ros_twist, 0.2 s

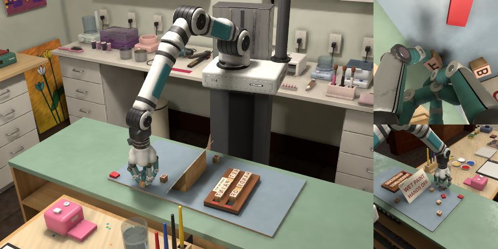R 670 -149 36, 0 0 -100, 3 100 0, 18, tips 0 -25 147, -14 4 118, 7 11 148, -7 11 148, 20 7 91. Base. Camera 1795 496 927, -82 -34 -46, -37 93 -4

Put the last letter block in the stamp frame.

twist: {linear: {x: 0.003, y: 0.004, z: 0.060}, angular: {x: 0.00, y: 0.00, z: -0.22}}
gripper: {position: 0.003}
thumb: {thumb_x: 0.000, thumb_y: -0.006, thumb_z: 0.001}
index: {index_x: 0.000, index_y: 0.000, index_z: 0.000}
middle: {middle_x: 0.000, middle_y: 0.000, middle_z: 0.000}
ring: {ring_x: 0.000, ring_y: 0.000, ring_z: 0.000}
little: {little_x: 0.000, little_y: 0.000, little_z: 0.000}
cmd_vel: {linear: {x: 0.000, y: 0.000}, angular: {z: 0.00}}
